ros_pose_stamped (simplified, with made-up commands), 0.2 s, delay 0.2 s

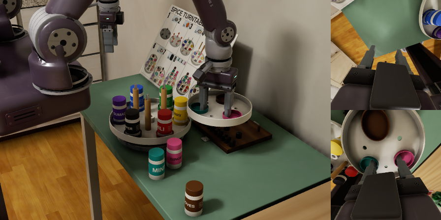R 448 -282 148, 1 -1 -100, 43 -90 1, 59. L 410 197 200, 0 0 -100, -67 -74 0, 60. Base. Camera -275 -1000 704, 53 69 -48, 79 -61 0
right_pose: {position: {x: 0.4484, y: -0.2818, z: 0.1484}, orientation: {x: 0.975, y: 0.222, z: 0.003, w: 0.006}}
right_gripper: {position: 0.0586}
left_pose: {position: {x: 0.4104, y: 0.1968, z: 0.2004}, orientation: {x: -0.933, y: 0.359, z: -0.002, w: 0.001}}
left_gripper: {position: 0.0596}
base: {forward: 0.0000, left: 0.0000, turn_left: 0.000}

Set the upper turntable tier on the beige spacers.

right_pose: {position: {x: 0.4092, y: -0.2077, z: 0.1848}, orientation: {x: 0.951, y: 0.311, z: -0.002, w: 0.002}}
right_gripper: {position: 0.0487}
left_pose: {position: {x: 0.4103, y: 0.1969, z: 0.2005}, orientation: {x: -0.933, y: 0.359, z: -0.003, w: 0.001}}
base: {forward: 0.0001, left: 0.0000, turn_left: 0.000}
